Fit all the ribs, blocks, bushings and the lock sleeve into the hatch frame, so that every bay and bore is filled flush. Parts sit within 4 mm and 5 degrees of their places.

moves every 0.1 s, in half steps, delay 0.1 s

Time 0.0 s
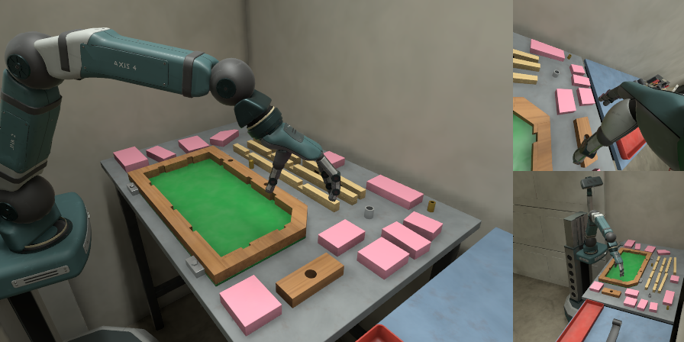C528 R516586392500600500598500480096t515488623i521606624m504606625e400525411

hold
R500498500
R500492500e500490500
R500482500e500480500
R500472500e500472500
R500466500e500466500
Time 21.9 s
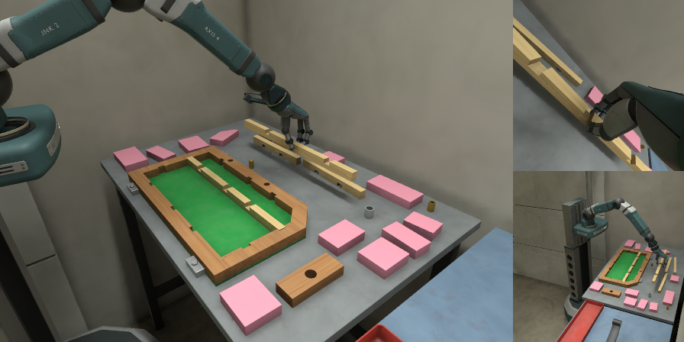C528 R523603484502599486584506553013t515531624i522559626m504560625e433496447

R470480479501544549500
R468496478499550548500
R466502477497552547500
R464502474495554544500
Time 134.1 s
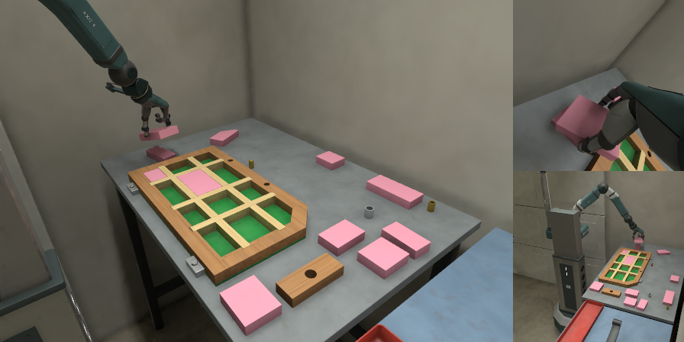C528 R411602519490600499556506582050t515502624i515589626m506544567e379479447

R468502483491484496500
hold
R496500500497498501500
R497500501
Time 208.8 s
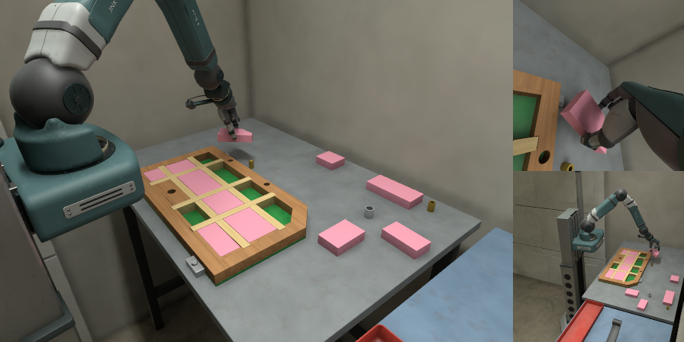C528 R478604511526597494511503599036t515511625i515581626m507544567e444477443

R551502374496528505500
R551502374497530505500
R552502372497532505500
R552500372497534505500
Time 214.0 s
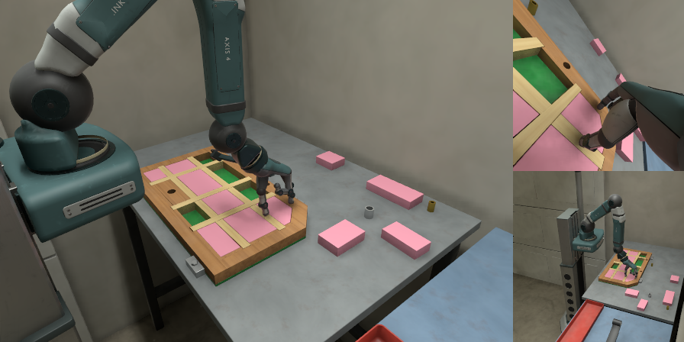C528 R507617427510598485581501559041t516508625i515584626m507544567e474477412

hold
R500500500i500501500m500500503
Rm500500505
Rt499500500m500500506
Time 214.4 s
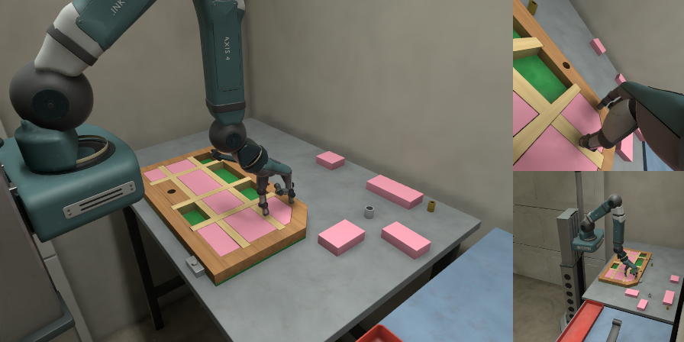C528 R507617427510598485581501559042t516507625i515585626m507544568e474476411

R504492497t499501500i500499500m500500505
R511482496501502498500t500504500i501495500m500500501
R530474488499504497500t500501500i501499500m500500501
R558472477495504496500t500504500i500496500m500500499
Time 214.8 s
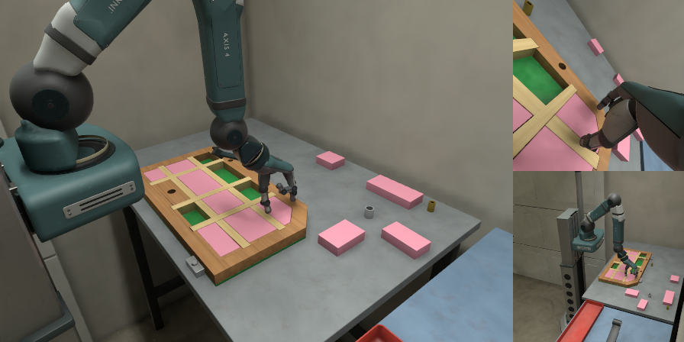C528 R509615426510598485581500558039t515509625i515583626m507543573e473475410

R586480468494506495500t500499500i500502500m500500501
R606490460494508495500t500499500
R615498453492508494500
R618500452492506494500
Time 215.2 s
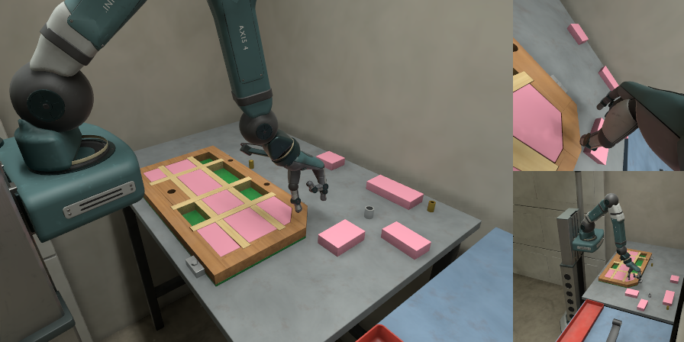C528 R528611419513597480584500554039t515509625i515584626m507543574e474474404

R618500452492504494500
R618500452492502494500
R615502453490502493500
R610502455492500494500
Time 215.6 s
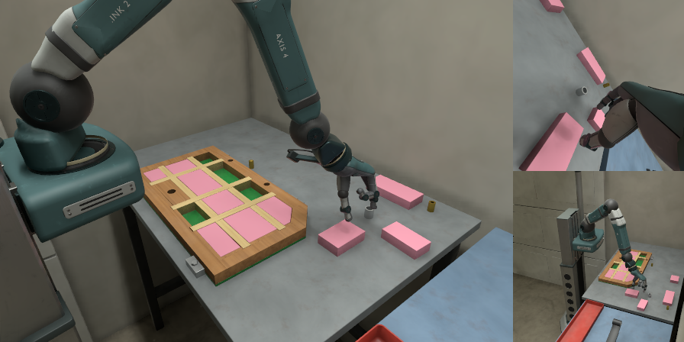C528 R554611408516595474586500552040t515509625i515584626m507543574e482481398

R594508461491500496500
R568520473
R539522483497500496500
R516514494
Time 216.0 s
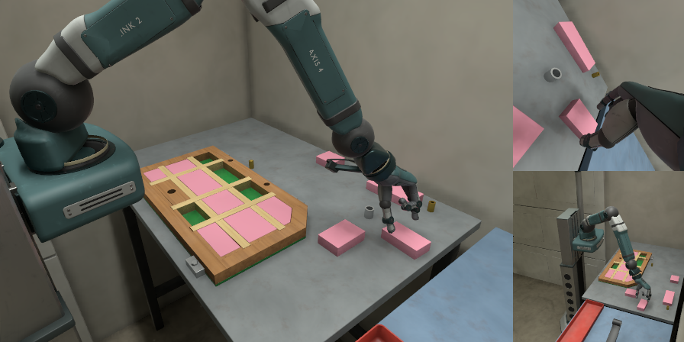C528 R573614401517594469586501552040t515509625i515584626m507543574e489490394

hold
R500500500
hold
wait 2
R500506500
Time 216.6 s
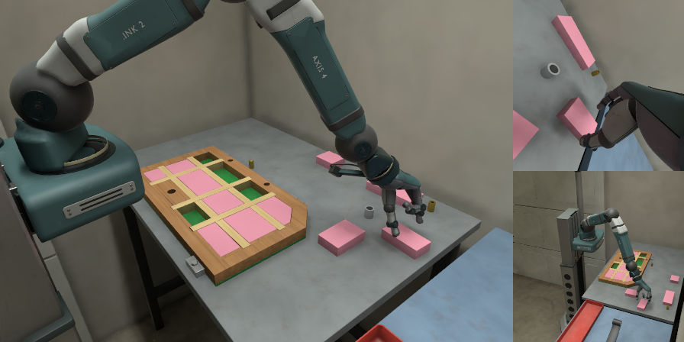C528 R574615400519593469586500552040t515509625i515584626m507543574e491493394

R500512500498498499500
R499522502
R499530502498498499500
R500528500
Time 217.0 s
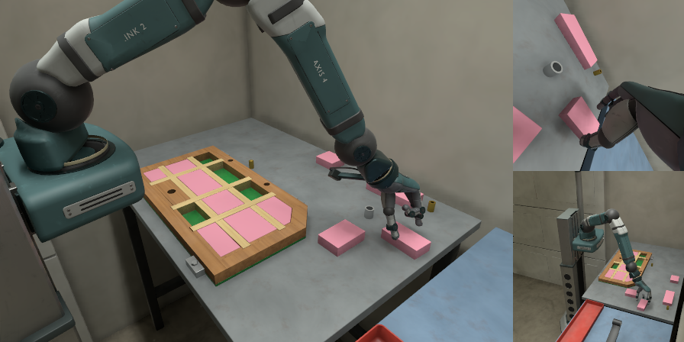C528 R574618400519593468585500552040t515509625i515584626m507543574e492494394

R498522499
R500512500
hold
hold
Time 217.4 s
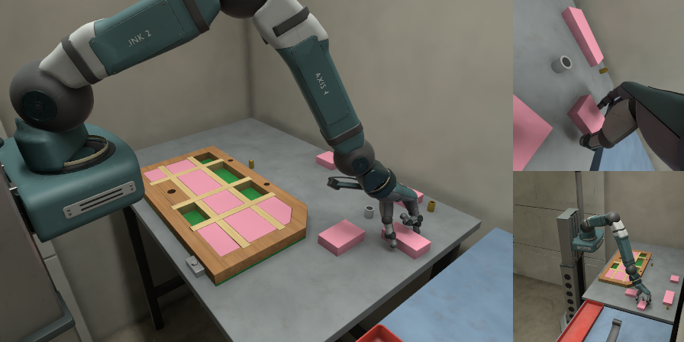C528 R574623400520593468585500553040t515509625i515584626m507543574e493498394

Rt500504500i500496500
hold
Ri500496500
Rt500503500i500495500
Rt500503500i500495500
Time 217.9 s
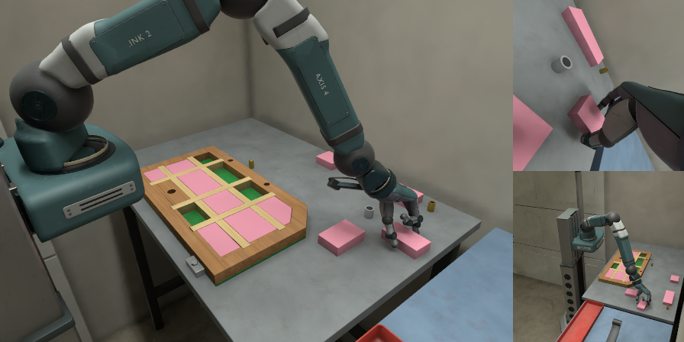C528 R574623400520593468585500553035t515512625i515580626m507543574e493498394

Rt500503500i500495500
Rt500504500i500494500
Rt500501500i500498500
Rt500505499i500495499m500500499
Rm500500497
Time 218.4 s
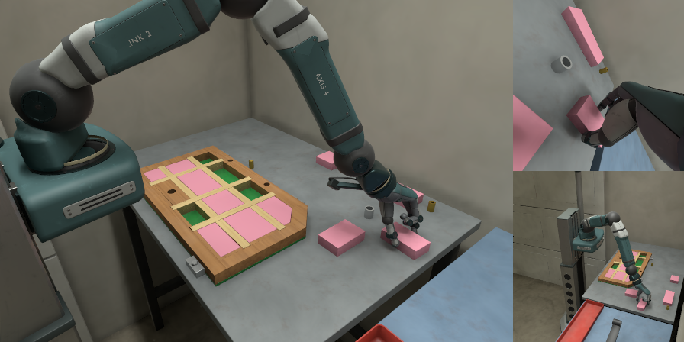C528 R574623400520593468585500553029t515515625i515575626m507543573e493498394

Rt500507499i500494499
Rm500500497
Ri501494499m500500497
Rm500500497
hold
R500498500m500500498
R499488502
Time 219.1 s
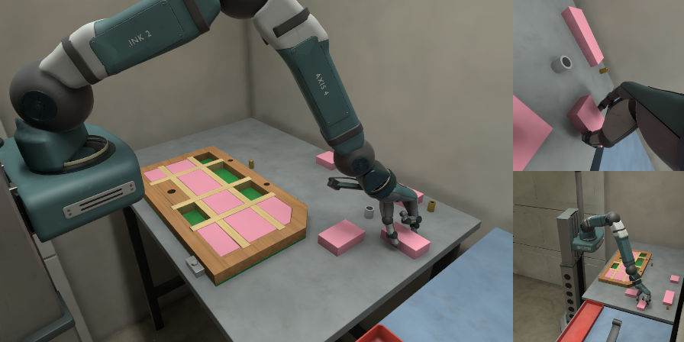C528 R574623400520593468585500553029t515515624i515575625m507544568e493498394

R497474501
R492448503497496501500
R480426506493492505500
R451416514484478515500
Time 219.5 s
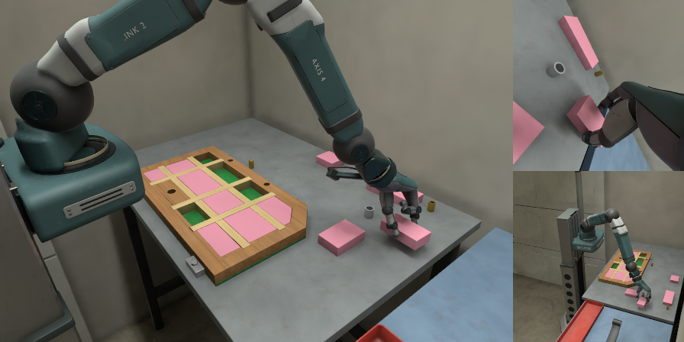C528 R572614401520592467584501555029t515515624i515575625m507544567e491493394

R421422522474464521500
R395446530469450527500
R378474533465440532500
R373492535466434535500
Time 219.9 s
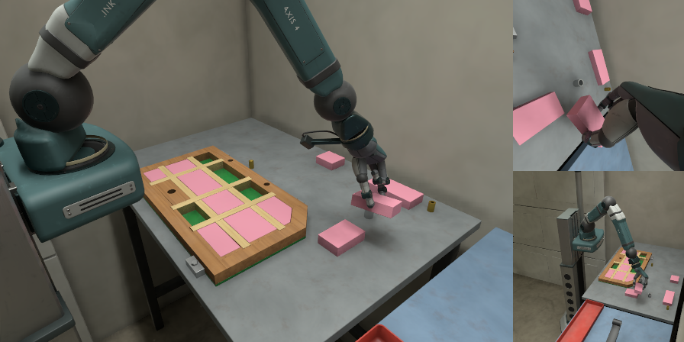C528 R554600406517588455562526574029t515515624i515575625m507544567e478477397

R371500534468432535500
R371502534470428535500
R372502532475426534500
R374502533477426534500
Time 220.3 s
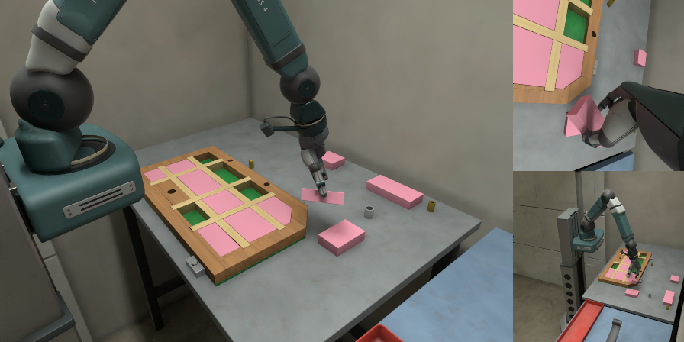C528 R526599412524581446508554584029t515515624i515575625m507544567e468468402

R377502530480426533500
R380502529482424533500
R382502528484424532500
R386500525486424533500
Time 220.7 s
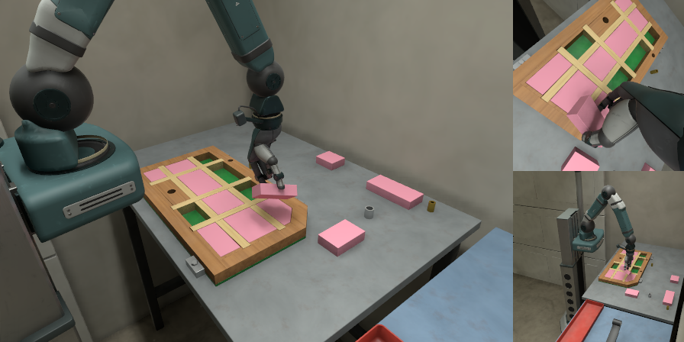C528 R500599419535580451451560563029t515515624i515575625m507544567e460464408

R392500522486422533500
R396500519489422532500
R398500518489422532500
R404500516489422532500
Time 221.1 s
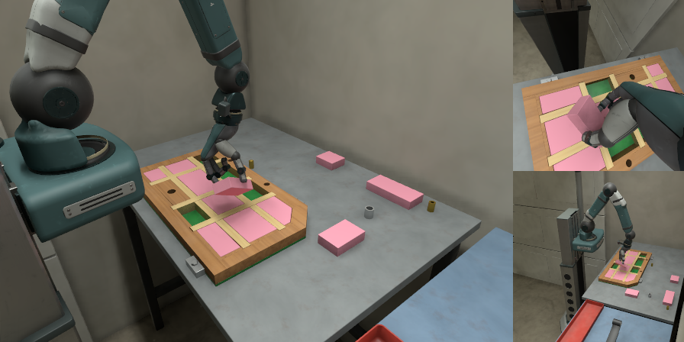C528 R477599425540585466414548518029t515515624i515575625m507544567e453462415

R408502516489424532500
R413506514489426532500
R422512514490430531500
R441524512491444524500
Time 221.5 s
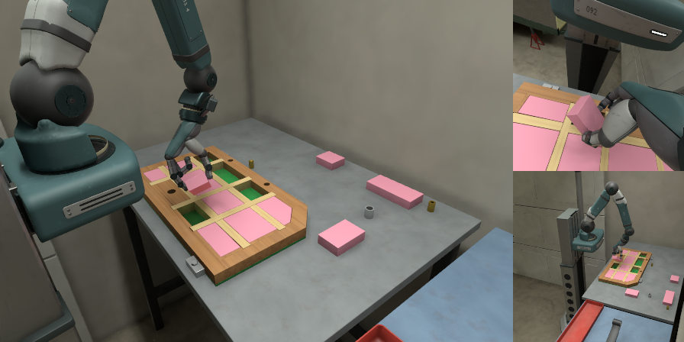C528 R456600430535592481411526463029t515515624i515575625m507544567e444463425

R461532508494462517500
R483524503497480510500
R496510498
hold
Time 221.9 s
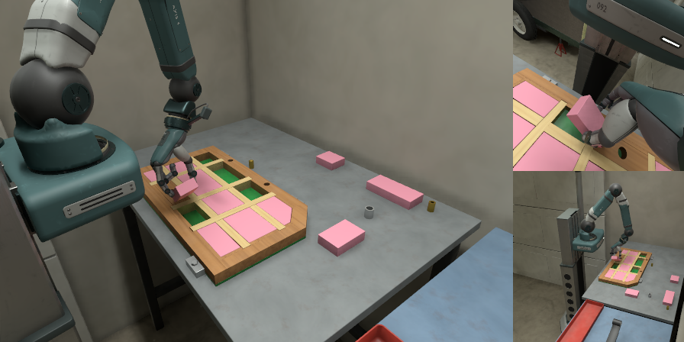C528 R448605432529594485421515441029t515515624i515575625m507544567e441468435

hold
hold
R499508502498502499500
R499516502499504497500
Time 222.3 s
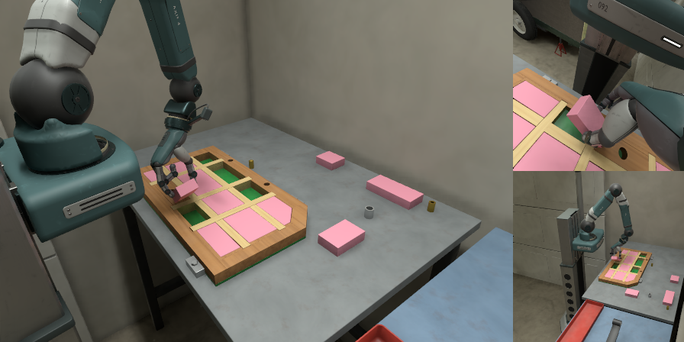C528 R448606432529594485421515441029t515515624i515575625m507544567e441468435

R503516499
R505514494504502500500
R511512487505500503500
R511510485507500503500
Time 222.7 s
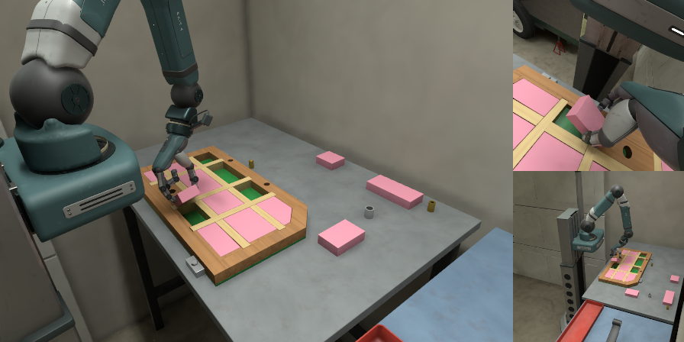C528 R449609431530594485420516443029t515515624i515574625m507544567e443471437

R511510487505500503500
R509508491503500504500
R510512489505498504500
R512516488507498503500
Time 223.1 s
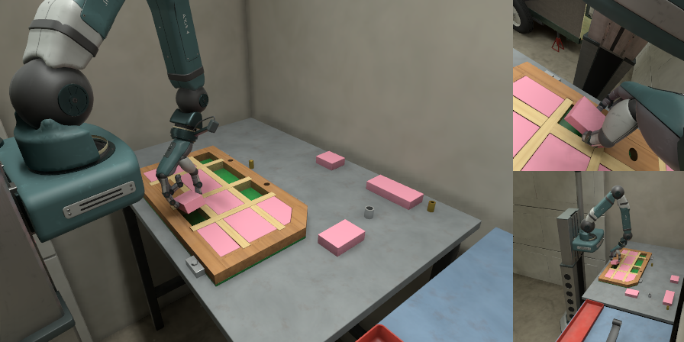C528 R451611428527596489419516443029t515515624i515574625m507544567e447471436

R510516489505500503500
R506512492504500502500
R502508496
R501506498
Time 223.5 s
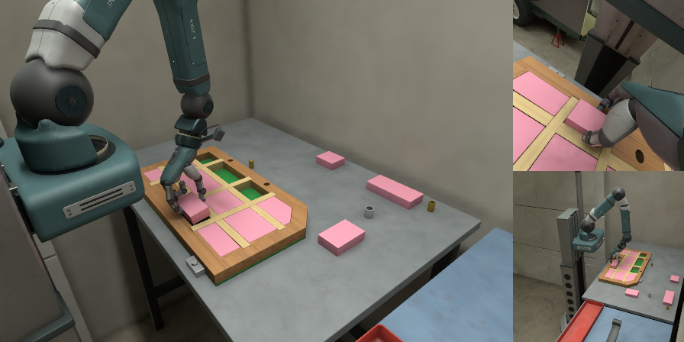C528 R453614426525597493419517443029t515515624i515574625m507544567e451473435

R504504497502500501500
R505502494
R503502493501498503500t501506500m500501499
R502504492502498501500
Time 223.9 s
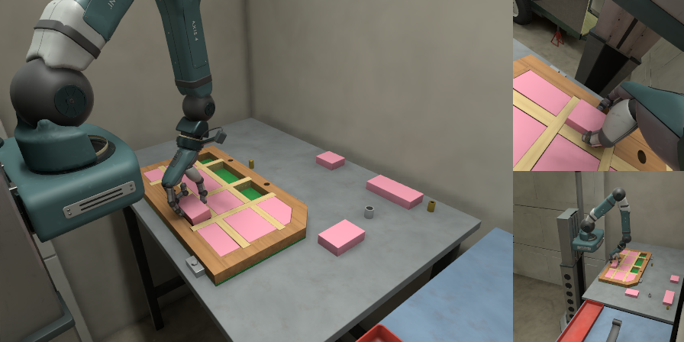C528 R454615425524597494419517444029t515515624i515575625m507544567e452473435

R496504494
R490502497496500498500
R493504501489502504500
R498506504485500508500
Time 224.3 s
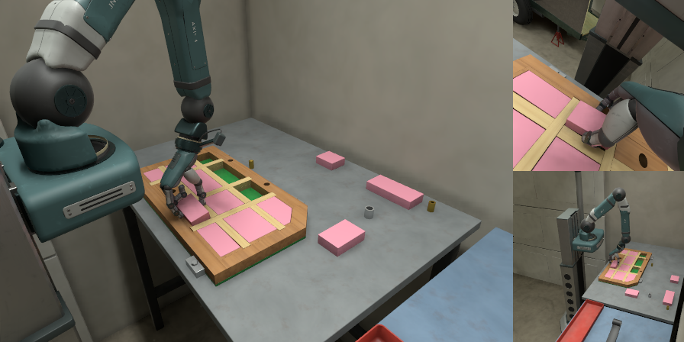C528 R453616425524597493419516443030t515514625i516573625m507545566e453474435

R503506504487500509500
R503504504490500506500
R503504504490500506500
R505506504490500506500
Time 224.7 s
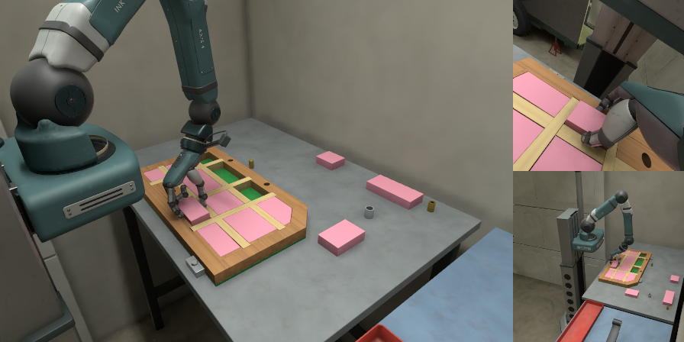C528 R453617425518597484419506442030t515513625i516573625m507545566e454478439

hold
hold
hold
Rt501504500i500498500
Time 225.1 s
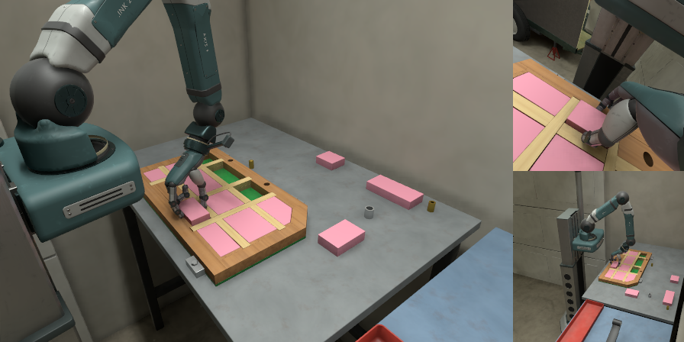C528 R453617426515597481418502442030t515514625i515574625m507545566e456481440

R502500501500500500500t501500500i500501500
Rt500498500i500502500
Rt500496500i500504500
hold
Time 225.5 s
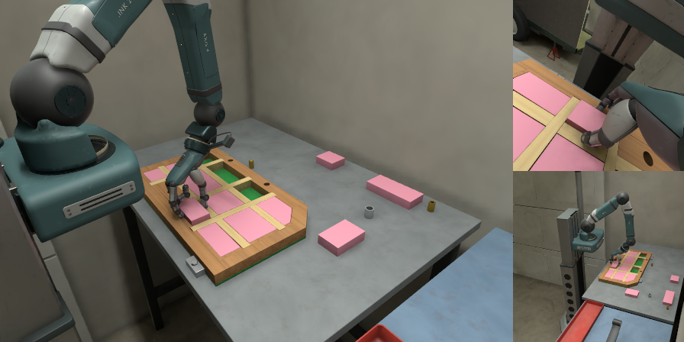C528 R454617426515597481418501442032t515513625i515575625m507545566e456481440

hold
Rt500499500i500502500
Rt500501500i500502500
Rt500501500
hold
R500498500i500501500
hold
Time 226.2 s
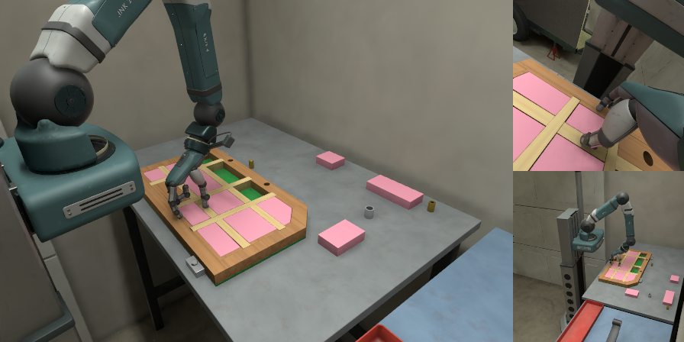C528 R454617426515597481418501442036t515511625i515579625m507545566e456481440

Ri500502500m500499503
Rt500501499m500499505
Rm500500506
R502494501501502498500t500493499i500509500m500500505
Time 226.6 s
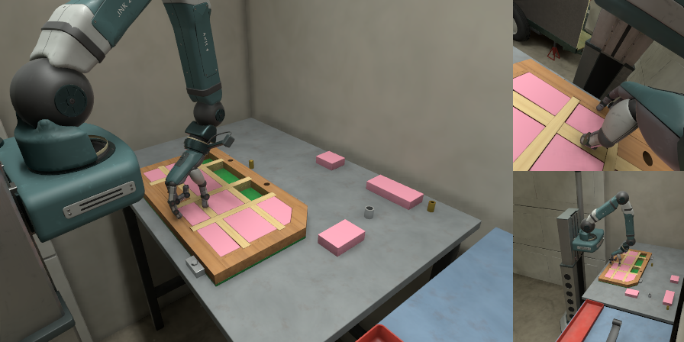C528 R454617426515597481418502442036t516511625i515580625m507544569e456480440

R506482505500506496500t500492500
R523462517501518485500
R544442534500536471500
R562442547502550463500t500499500
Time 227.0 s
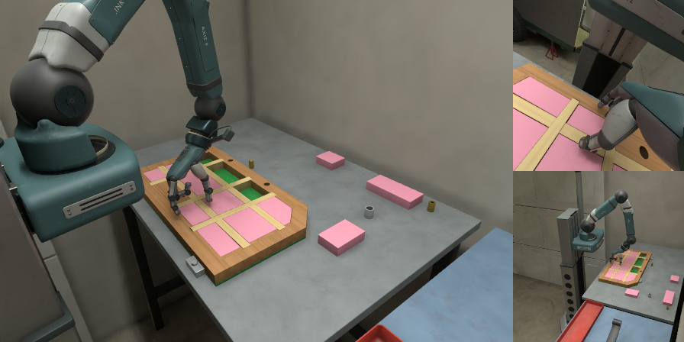C528 R456613428520596480415506448046t515505624i515589625m507544574e454476437

R574462559503562457500m500500501
R579484567505568456500
R583498568507572457500
R584502566511574459500
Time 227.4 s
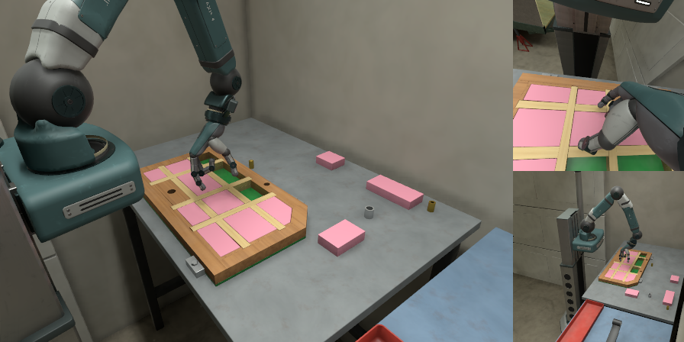C528 R472604439537588469407535489048t515504624i515589625m507544574e453471430

R584502566514574462500
R585502567515576465500
R588502566517576468500
R589502565520576472500
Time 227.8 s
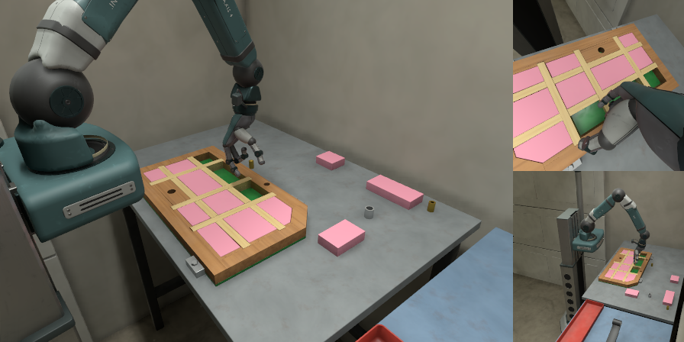C528 R491604453538580453430558541048t515504624i515589625m507544574e458474431

R589500565524578474500
R590500563526578477500
R590500563527576480500
R590500563531576482500
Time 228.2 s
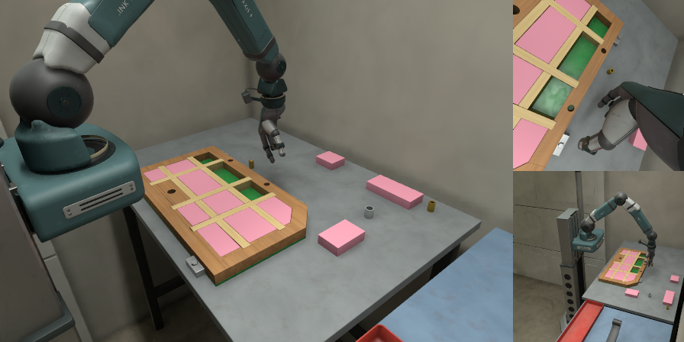C528 R510604467524582447479557579048t515504624i515589625m507544574e464479432

R589500560535576483500
R589500560538574485500
R589502560541572489500
R588516557545570490500
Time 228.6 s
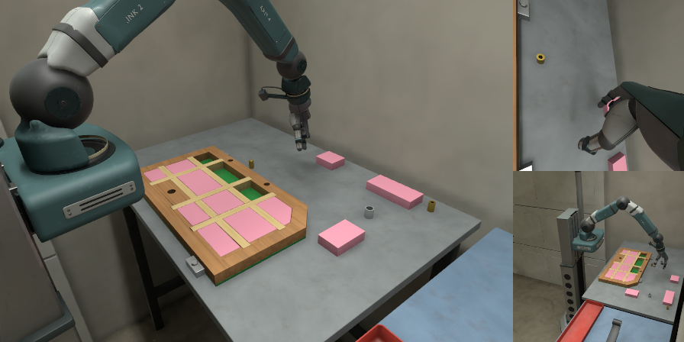C528 R529604481506592461534535587048t515504624i515589625m507544574e470486432

R586536557547568494500
R573548546542556496500
R554550535533540496500
R532538522521524497500
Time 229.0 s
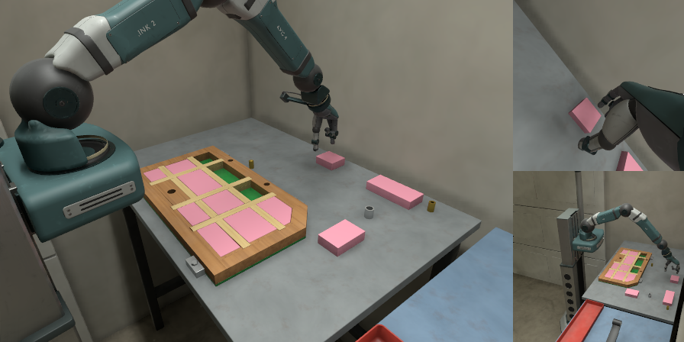C528 R547610494497600491574508567048t515504624i515589625m507544574e477498435

R514520509510510498500
R502508501
R500504500501500498500
hold
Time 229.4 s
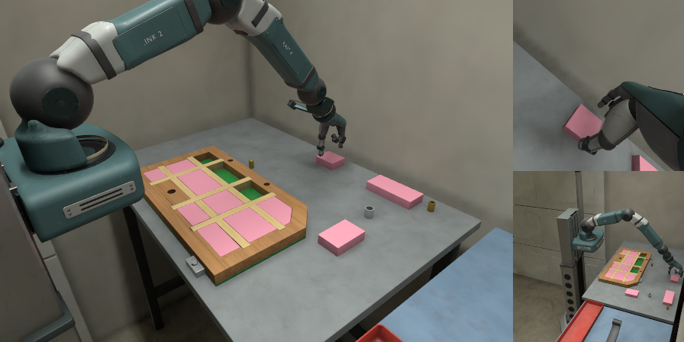C528 R552615497498600502581501559048t515504624i515589625m507544574e479504436

hold
R498500499
R498502499
R499506502
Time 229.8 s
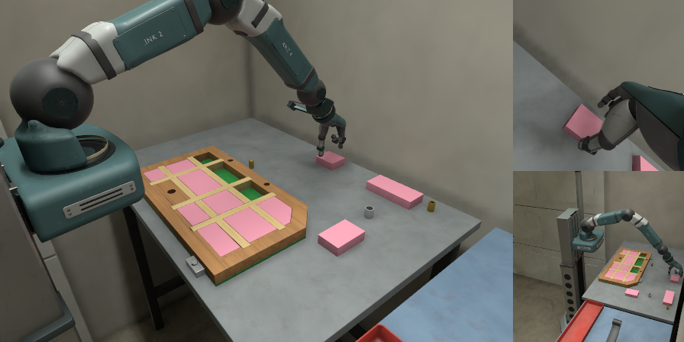C528 R552615497498600502581500559048t515504624i515589625m507544574e479504436

R499516502
R499528502
R498532499
R498526499
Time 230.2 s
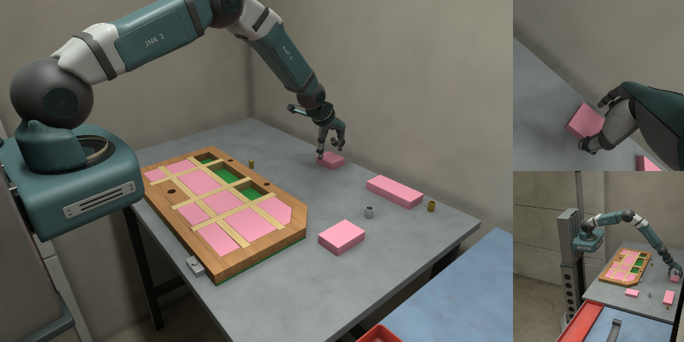C528 R551619498498600502581500559048t515504624i515589625m507544574e480506437

R500516500
R500508500
hold
Rt500506500i500494500
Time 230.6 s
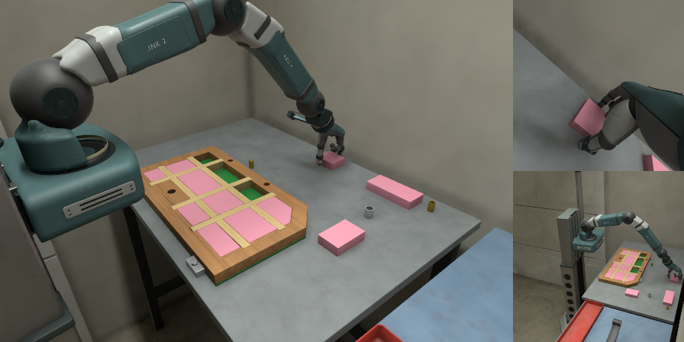C528 R551623498498600502581500559048t515504624i515589625m507544574e481509437

hold
Ri500494500
Rt500505500i500494500
Rt500505500i500494500
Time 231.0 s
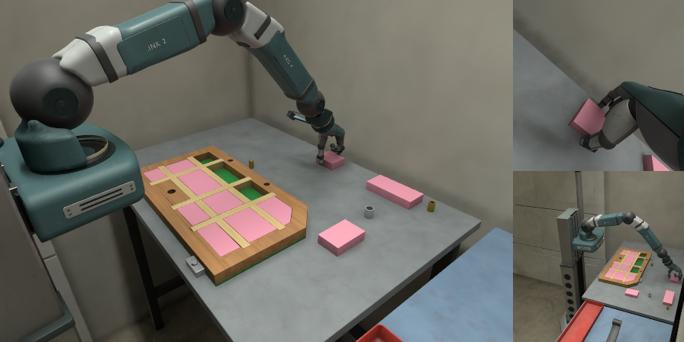C528 R551623498498600502581500559040t515509624i515584625m507544574e481509437

Rt499500500i500499500
Rt500503500i500497500m500500499
Rt500505500i500495500m500500497
Rt501506500
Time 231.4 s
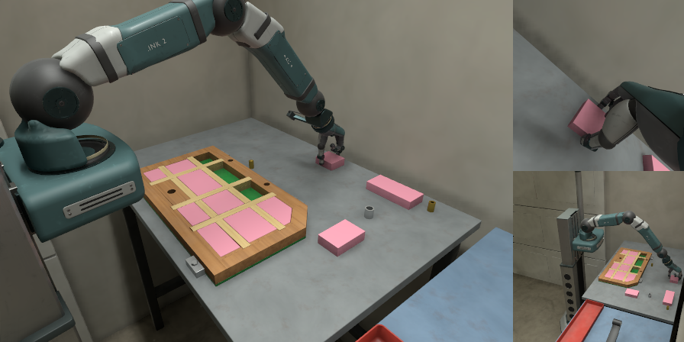C528 R551623498498600502581500559037t515510624i515581625m507544574e481509437

Ri500495500m500500497
Rt501506500m500500497
Rt500506500i500494500m500500497
Rm500500497
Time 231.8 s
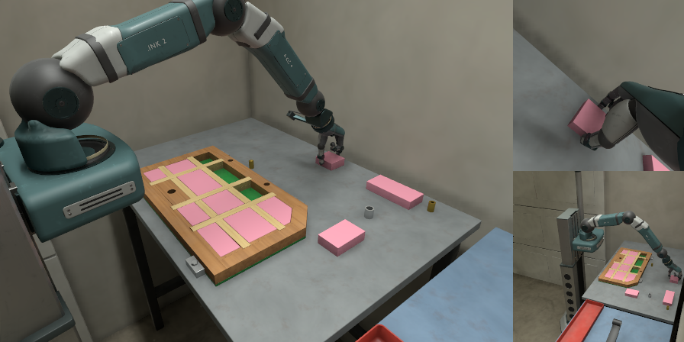C528 R551623498498600502581500559036t516511624i515581625m507544570e481509437

R500498500
R500490500
R498478499
R494454499m500500499
